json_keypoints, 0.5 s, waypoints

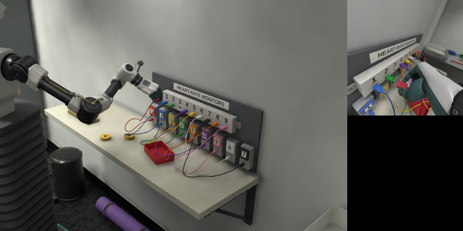R 440 -640 1110, 41 -21 -89, -18 -97 15, 6, tips 18 31 124, 16 60 126, 7 45 62, -10 44 55, -22 42 51. Base. Camera -1238 -1391 1829, 85 34 -41, 37 -93 1
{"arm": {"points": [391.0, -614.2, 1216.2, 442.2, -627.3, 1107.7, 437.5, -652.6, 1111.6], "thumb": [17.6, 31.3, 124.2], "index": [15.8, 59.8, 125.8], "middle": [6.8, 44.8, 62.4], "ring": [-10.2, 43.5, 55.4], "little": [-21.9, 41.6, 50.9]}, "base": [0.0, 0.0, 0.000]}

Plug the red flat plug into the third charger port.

{"arm": {"points": [376.6, -684.4, 1167.3, 437.8, -703.5, 1065.3, 429.2, -721.5, 1065.5], "thumb": [18.3, 53.9, 116.3], "index": [20.0, 36.5, 116.0], "middle": [6.8, 44.6, 62.9], "ring": [-10.4, 43.9, 55.1], "little": [-21.4, 41.6, 50.9]}, "base": [-0.2, 0.0, 0.000]}
